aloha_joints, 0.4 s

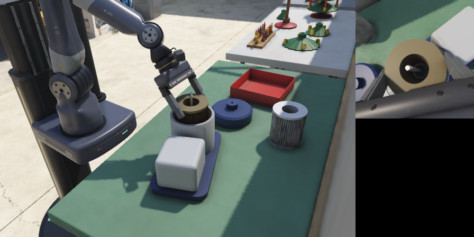R joints -23 9 113 -28 28 -136, 464 119 165, 58 1 -82, 0 -100 -1, 99. Torso joints 412. Camera 903 -472 605, -54 64 -55, 79 61 -6
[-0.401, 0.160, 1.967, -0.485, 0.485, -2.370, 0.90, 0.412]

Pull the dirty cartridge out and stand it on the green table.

[-0.401, 0.038, 1.823, -0.335, 0.727, -2.552, 0.81, 0.412]
